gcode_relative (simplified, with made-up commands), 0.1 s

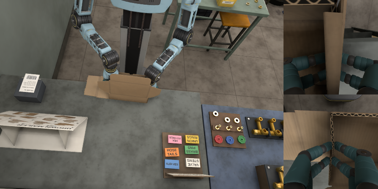R 379 -118 49, 12 0 -99, -1 100 0, 0, tips 19 -2 128, 19 12 128, -19 6 128, -19 -7 128. L 386 103 0, 0 0 -100, 4 100 0, 7, tips 19 13 106, 19 -11 104, -19 -8 106, -19 13 106. Base. Camera 946 -26 1062, -45 8 -89, -5 99 12

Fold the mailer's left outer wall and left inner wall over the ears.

T2 G91 G1 X0.2 Y0.2 Z-0.5 A0.0 B0.0 C0.0 S0.0
T2 M100 (thumb) 0.0 -1.2 -0.3
T2 M100 (index) 0.0 1.4 -0.3
T2 M100 (middle) 0.0 2.1 -1.3
